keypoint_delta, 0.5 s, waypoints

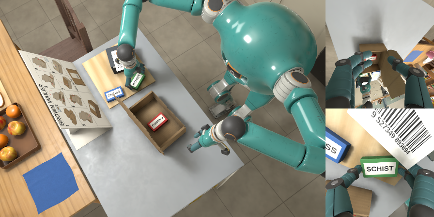R -230 1203 619, 0 100 0, 45 0 89, 80, tips 0 -49 146, 12 49 147, -12 49 147. L 33 1027 259, -47 88 4, -65 -31 -70, 34, tips 0 26 145, 12 -25 146, -12 -25 146. Base. Camera 2018, -8 93 36, 100 8 0

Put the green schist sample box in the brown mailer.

R502430494507499514493499486t500511500i500490500m500490500 L500500500503501503497499497t500500500i500500500m500500500 B500500500
